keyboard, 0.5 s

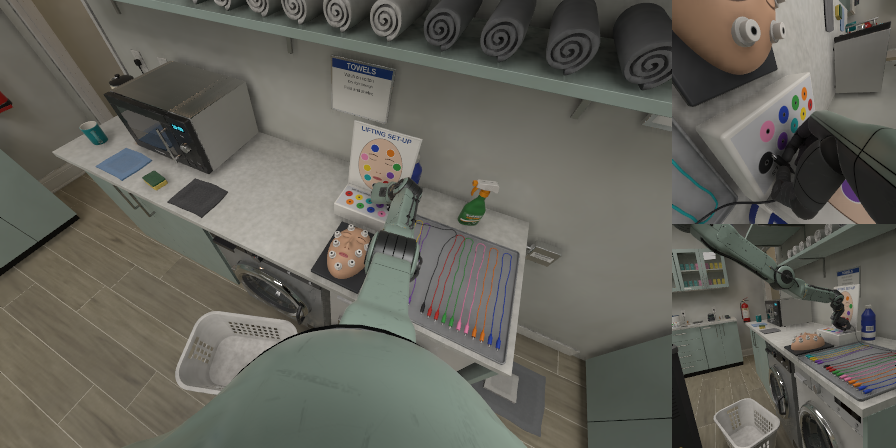R 216 825 745, 46 74 49, -86 25 44, 0, tips 22 41 128, 25 68 130, 8 52 88, -13 49 79. Base. Camera 911, 0 80 61, 100 0 0

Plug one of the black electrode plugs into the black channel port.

> a1 r9 s2 x1 thumb 0 3 0 index 0 -1 0 middle 0 0 -5 ring 0 0 -4
